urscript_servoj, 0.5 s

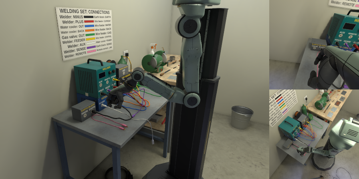R joints 51 -14 134 -5 -83 50, 353 -301 963, 43 9 -90, -4 -99 -12, 14, tips 22 33 129, 23 79 131, 8 52 89, -13 49 80. Torso joints 724. Base. Camera 1004 469 1480, -69 -63 -37, -67 74 0
servoj([0.8872, -0.2361, 2.3406, -0.0851, -1.4456, 0.8807])
rq_move(224)
set_thumb([0.022, 0.033, 0.129])
set_index([0.023, 0.079, 0.131])
set_middle([0.008, 0.052, 0.089])
set_ring([-0.013, 0.049, 0.080])
set_torso([0.724])
set_base([0.000, 0.000, 0.0000])

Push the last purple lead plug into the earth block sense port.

servoj([1.3016, -0.2440, 2.2659, 0.2872, -1.3641, 0.3260])
set_index([0.023, 0.080, 0.130])
set_ring([-0.013, 0.049, 0.079])
set_base([0.000, 0.000, -0.0002])
